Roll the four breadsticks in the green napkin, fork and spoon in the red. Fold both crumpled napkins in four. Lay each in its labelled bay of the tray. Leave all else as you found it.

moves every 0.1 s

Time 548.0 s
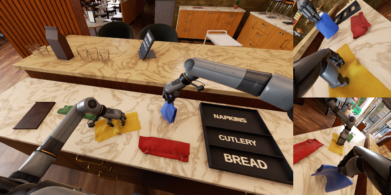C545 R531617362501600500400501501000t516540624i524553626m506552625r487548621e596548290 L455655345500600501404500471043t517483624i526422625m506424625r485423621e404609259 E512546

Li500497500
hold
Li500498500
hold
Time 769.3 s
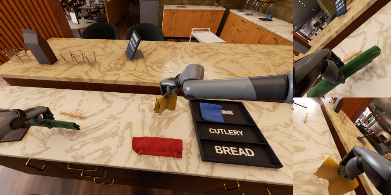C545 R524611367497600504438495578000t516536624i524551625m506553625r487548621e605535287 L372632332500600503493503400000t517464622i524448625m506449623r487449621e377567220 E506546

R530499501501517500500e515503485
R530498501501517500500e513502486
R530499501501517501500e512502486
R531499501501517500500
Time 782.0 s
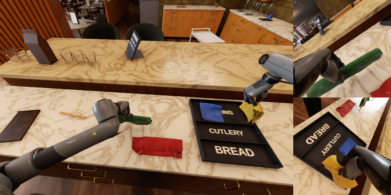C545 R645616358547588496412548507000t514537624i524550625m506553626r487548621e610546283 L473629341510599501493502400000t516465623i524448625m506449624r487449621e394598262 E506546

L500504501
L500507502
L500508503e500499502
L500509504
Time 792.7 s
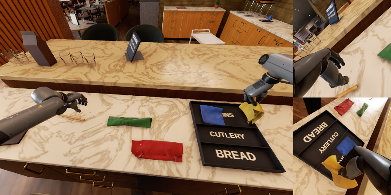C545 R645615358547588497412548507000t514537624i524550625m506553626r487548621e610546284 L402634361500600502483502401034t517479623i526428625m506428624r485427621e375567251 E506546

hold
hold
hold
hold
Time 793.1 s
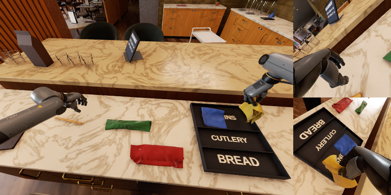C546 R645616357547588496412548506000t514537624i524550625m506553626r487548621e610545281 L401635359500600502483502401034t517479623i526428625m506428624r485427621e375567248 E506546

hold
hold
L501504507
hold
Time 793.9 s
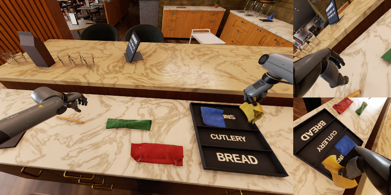C545 R645615358547588497412548507000t514537624i524550625m506553626r487548621e610546284 L402634361500600502483502401034t517479623i526428625m506428624r485427621e375568251 E506546

hold
hold
hold
hold
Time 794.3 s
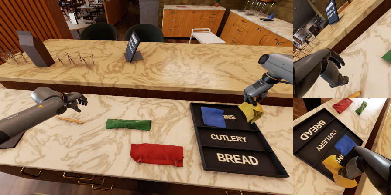C545 R645616358547588496412548507000t514537624i524550625m506553626r487548621e610546283 L402635360500600502483502401034t517479623i526428625m506428624r485427621e375567250 E506546

hold
hold
hold
hold
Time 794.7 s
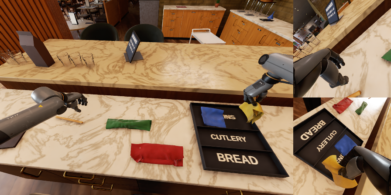C545 R645616358547588496412548507000t514537624i524550625m506553626r487548621e610546283 L402635360500600502483502401034t517479623i526428625m506428624r485427621e375567250 E506546

hold
R502501499
R504504499500500501500
R506507500
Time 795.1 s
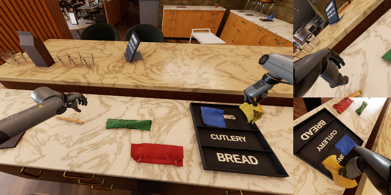C545 R646617358547588496412547507000t514537624i524550625m506553626r487548621e610547284 L402635360500600502483502401034t517479623i526428625m506428624r485427621e375567250 E506546

R507508501501500501500
R507509501501500501500
R507511499
R505511499
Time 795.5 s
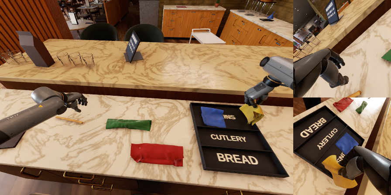C545 R649621358545589497411546507000t514537624i524550625m506553626r487548621e606551287 L402635360500600502483502401034t517479623i526428625m506428624r485427621e375567250 E506546

R503511500
R501512500
R500512500
R499512500500500498500
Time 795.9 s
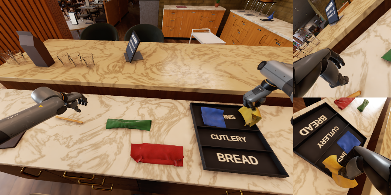C545 R650625358546589497411546507000t514537624i524550625m506553626r487548621e603555290 L402635360500600502483502401034t517479623i526428625m506428624r485427621e375567250 E506546

R498512500
R499512499500500498500
R497512500500499498500
R495512501500499498500
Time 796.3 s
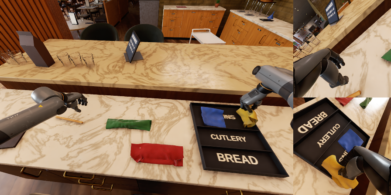C545 R649631358548587497413549507000t514537624i524550625m506553626r487548621e604556289 L402635360500600502483502401034t517479623i526428625m506428624r485427621e375567250 E506546

R493511501500500498500
R491511500500500498500
R490511500500500498500
R490511500
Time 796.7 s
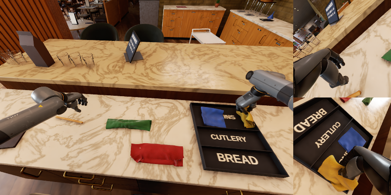C545 R645636358551586497414551506000t514537624i524550625m506553626r487548621e607557286 L402635360500600502483502401034t517479623i526428625m506428624r485427621e375567250 E506546

R490510501500500499500e501500500
R490510501e500498500
R490510501
R491510500500500501500
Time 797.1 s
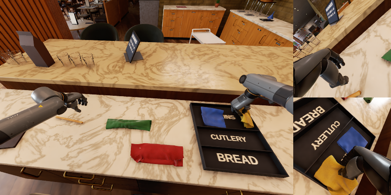C545 R641641359552585497415552507000t514537624i524550625m506554626r487548621e607557286 L402635360500600502483502401034t517479623i526428625m506428624r485427621e375568250 E506546

R491509500500500502500
R491509501500500502500
R491509501501500503500
R490509501501500504500
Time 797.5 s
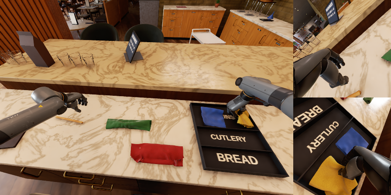C545 R637645359549587497413549507000t514537624i524550625m506554626r487548621e606559287 L402635360500600502483502401034t517479623i526428625m506428624r485427621e375568250 E506546

R491508500500500505500
R492508500500500505500
R492507501501500505500
R494505501500500504500
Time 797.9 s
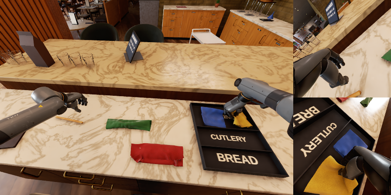C545 R633649359543590498410543507000t514537624i524550625m506553626r487548621e604562287 L402635360500600502483502401034t517479623i526428625m506428624r485427621e375568250 E506546

R496503500500500502500
hold
hold
R500500499
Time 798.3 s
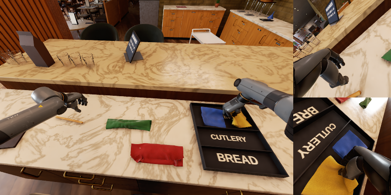C545 R632649359541591497409541507000t514537624i524550625m506553626r487548621e604563288 L402635360500600502483502401034t517479623i526428625m506428624r485427621e375568250 E506546

R500500499500500501500
R500500500
hold
hold
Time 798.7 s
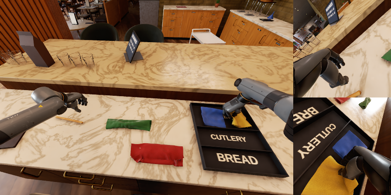C545 R632649359540591497409540507000t514537624i524550625m506553626r487548621e604563288 L402635360500600502483502401034t517479623i526428625m506428624r485427621e375568250 E506546

hold
hold
R499500499500500499500
hold
R498500499500500498500
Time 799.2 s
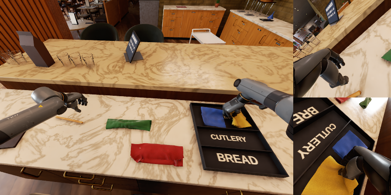C545 R632649359541591497409541507000t514537624i524550625m506553626r487548621e604562287 L402635360500600502483502401034t517479623i526428625m506428624r485427621e375568250 E506546

R496500499500500497500
R495499499500500497500
R495499499499500498500
R495500498500500498500
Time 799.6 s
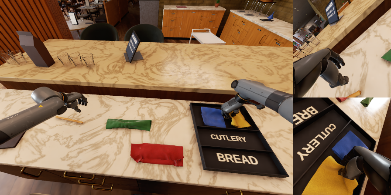C545 R630649359545589497411545507000t514537624i524550625m506553626r487548621e607560286 L402635360500600502483502401034t517479623i526428625m506428624r485427621e375568250 E506546

R495501498500500497500
R497500499
R498499500500500499500
hold
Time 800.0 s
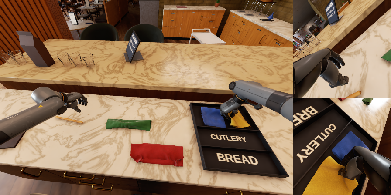C545 R629649358547588497412548507000t514537624i524550625m506553626r487548621e608559285 L402635360500600502483502401034t517479623i526428625m506428624r485427621e375568250 E506546

hold
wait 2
Rt506530487i499482492m500489495
Rt505521491i499490495m500495496r500505500
Rt504503498i501506500m500506499r499510500
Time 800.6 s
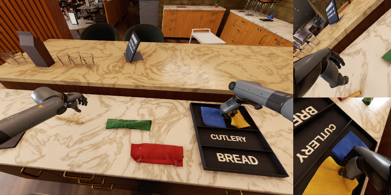C545 R628649358548588497412548507000t514536624i524549624m506554626r487549621e608559285 L402635360500600502483502401034t517479623i526428625m506428624r485427621e375568250 E506546

Rt503491500i502516501m500514500r498521502
Rt503488500i502518500m500512499r499516501
Rt501487501i502517500m500510500r499510499
Rt500494500i501507499m500504499
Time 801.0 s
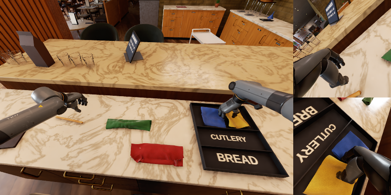C545 R628649358548588497412548507027t517525623i525569625m506568625r486568621e608559285 L402635360500600502483502401034t517479623i526428625m506428624r485427621e375568250 E506546

Rt500499500i500501500m500501500
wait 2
R499500500
R498499500
R497498500
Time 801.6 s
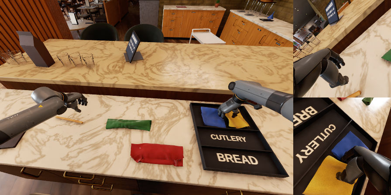C545 R628649358548588497412548507026t517525623i525568625m506568624r485568621e608559284 L402635360500600502483502401034t517479623i526428625m506428624r485427621e375568250 E506546

R496497500
R495496500500500501500
R495494500500500502500
R495493500500500502500
